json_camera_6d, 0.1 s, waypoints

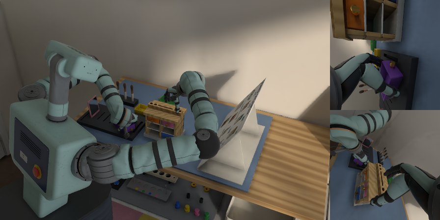R 29 -19 1396, -6 77 64, -49 -58 65, 68, tips 13 -1 104, 18 79 105, 3 80 105. L -177 71 1580, -41 43 80, -71 39 -58, 74, tips 13 4 104, 18 -82 105, 4 -83 105. Base. Camera 1799, 2 -82 -58
{"right": {"position": [0.029, -0.019, 1.396], "rotation": [-0.870, 0.268, -0.413, -0.488, -0.580, 0.653], "gripper": 0.068, "thumb": [0.013, -0.001, 0.104], "index": [0.018, 0.079, 0.105], "middle": [0.003, 0.080, 0.105]}, "left": {"position": [-0.177, 0.071, 1.580], "rotation": [0.564, 0.813, -0.144, -0.715, 0.393, -0.578], "gripper": 0.074, "thumb": [0.013, 0.004, 0.104], "index": [0.018, -0.082, 0.105], "middle": [0.004, -0.083, 0.105]}, "base": [0.000, 0.000, 0.000]}

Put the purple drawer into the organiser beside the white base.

{"right": {"position": [0.029, -0.019, 1.395], "rotation": [-0.869, 0.276, -0.411, -0.491, -0.578, 0.651], "gripper": 0.068, "thumb": [0.013, -0.001, 0.104], "index": [0.018, 0.079, 0.105], "middle": [0.003, 0.080, 0.105]}, "left": {"position": [-0.177, 0.072, 1.580], "rotation": [0.563, 0.813, -0.147, -0.718, 0.393, -0.574], "gripper": 0.063, "thumb": [0.013, -0.002, 0.104], "index": [0.018, -0.076, 0.105], "middle": [0.004, -0.078, 0.105]}, "base": [0.000, 0.001, 0.000]}
